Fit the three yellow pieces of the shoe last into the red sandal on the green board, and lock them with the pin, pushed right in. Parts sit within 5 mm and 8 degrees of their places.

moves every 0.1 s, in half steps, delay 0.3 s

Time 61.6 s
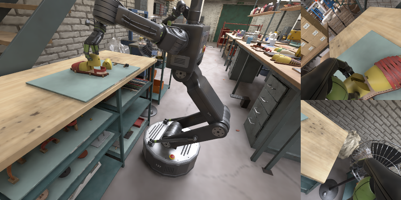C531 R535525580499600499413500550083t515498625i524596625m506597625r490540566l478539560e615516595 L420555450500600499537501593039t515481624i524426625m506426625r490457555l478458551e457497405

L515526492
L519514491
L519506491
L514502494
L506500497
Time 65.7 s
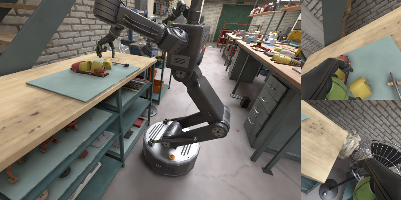C531 R535525580499600499413500550083t515498625i524596625m506597625r490540566l478539560e615516595 L432558477501600500600499501066t515494625i524413625m506413626r490460566l479461559e459496401

hold
L501514496t500495500i500505500m500505500
L501528496499502499500e497506503
L500538497t500495500i500505500m500505500e495510506
L500540497t500496500m500502499e493514505
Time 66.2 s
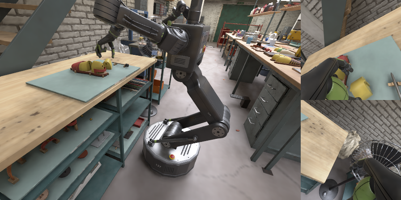C531 R535525580499600499413500550083t515498625i524596625m506597625r490540566l478539560e615516595 L432558477501600500600499501065t515493625i524413625m506413626r490460566l479461559e459496401

L500536497t500489499i499505500m500505499r500500498l500499498e493516505
L500526497t500498500i500502500m500502500r500501500l501500500e496508504
L501512499t501490499i499507500m500507500r500500499l500500499e497506503
L501504499t501483497i499510499m500510498r500500497l500500498e499504499
Lt502476495i499512498m500513497l501500497
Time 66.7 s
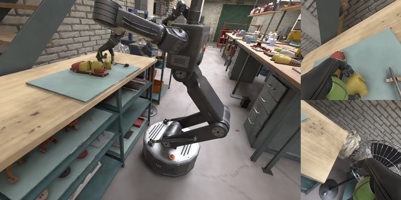C531 R535525580499600499413500550083t515498625i524596625m506597625r490540566l478539560e615516595 L432568476502600500600498501048t515483624i524420625m506421625r490460565l479461558e458499402

L500498497r500500497l501499497
L500486497t501474494i499513498m499514497r500500497
L500470497500502500500l500500498
L499458499500514500500r500500497l500500498
L498454496500528500500t502474494l500500498
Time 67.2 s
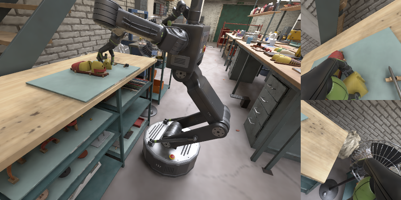C531 R535525580499600499413500550083t515498625i524596625m506597625r490540566l478539560e615516595 L432569476502600499600498501044t516483624i523423625m507423625r490460562l479460555e457500402

L497454492501542499500
L495454487501552499500r500499498l500499498e527504441
L491458483501558501500e529510442
L488462481501562501500e529518442
L488468478503562500500r499499499l500499499
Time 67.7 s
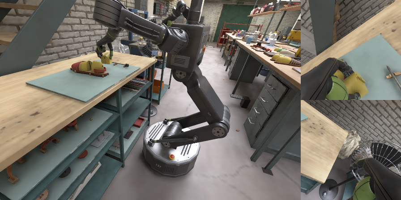C531 R535525580499600499413500550083t515498625i524596625m506597625r490540566l478539560e615516595 L431558475502600499597498476044t515483624i523424625m506423625r490460558l479460553e461498395

L486472474500562500500
L485478472500564500500
L483482471500564500500r500498499
L482486470501564501500
L482490470501564501500
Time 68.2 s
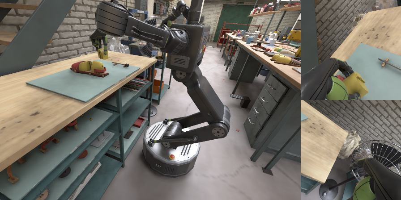C531 R535525580499600499413500550083t515498625i524596625m506597625r490540566l478539560e615516595 L428549470502600499568498427044t515483624i523424625m506423625r490459556l478458551e468503381

L483492468500564500500
L482494467500564500500e488498516
L480496465501562501500
L480496465501560501500
L482502464500552500500
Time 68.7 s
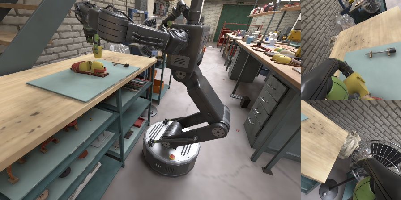C531 R535525580499600499413500550083t515498625i524596625m506597625r490540566l478539560e615516595 L423547461502600500515499401044t515483624i523424625m506423625r490457556l478458551e468508378

L483504468500542500500
L486506474500528500500
L491510481500516500500
L495506490499508501500
L500500497
